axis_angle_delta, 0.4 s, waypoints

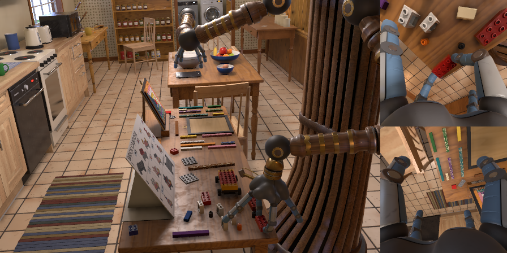R 259 -852 1074, 0 0 -100, 98 18 0, 195, tips 0 -110 179, 109 0 179, 0 109 179, -109 0 179. L 534 346 792, 13 -4 -99, -29 -96 0, 57, tips 0 39 177, 131 0 169, 0 -38 177, -134 0 168. Base. Camera 1150 1199 1598, -36 -85 -39, -91 41 -4

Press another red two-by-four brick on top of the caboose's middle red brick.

right position: 0.0 0.0 0.0; thumb: 0.0 0.0 0.0; index: 0.0 0.0 0.0; middle: 0.0 0.0 0.0; ring: 0.0 0.0 0.0
left position: 0.0 0.0 3.2; rotation: 0.26 0.89 -0.38 0.1; gripper: 4.3; thumb: 0.0 -2.0 -1.0; index: -0.4 0.0 0.2; middle: 0.0 2.9 -1.4; ring: 1.3 0.0 0.8
base: 0.0 0.0 0.0
